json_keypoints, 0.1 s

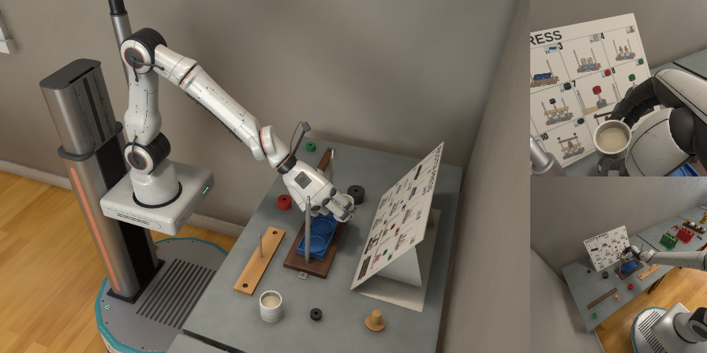R 701 30 142, 47 42 -78, 70 -71 4, 51, tips 22 29 176, 34 102 178, 9 101 178, -14 61 80, -31 60 73. Base. Camera 914 -966 1055, -32 71 -62, 92 38 -4
{"arm": {"points": [644.0, -19.4, 235.1, 675.9, 55.8, 140.4, 725.4, 5.2, 143.4], "thumb": [22.3, 29.5, 176.3], "index": [34.0, 101.7, 178.3], "middle": [9.3, 101.3, 177.6], "ring": [-14.1, 61.0, 79.6], "little": [-31.3, 59.6, 72.6]}, "base": [0.0, 0.0, 0.000]}

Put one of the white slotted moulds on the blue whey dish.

{"arm": {"points": [609.8, -16.8, 222.1, 649.9, 48.8, 125.8, 685.3, 5.1, 127.1], "thumb": [24.1, 44.6, 173.3], "index": [32.9, 92.7, 176.8], "middle": [9.1, 94.6, 175.6], "ring": [-14.2, 61.4, 79.3], "little": [-30.7, 59.5, 72.6]}, "base": [0.1, 0.1, 0.000]}
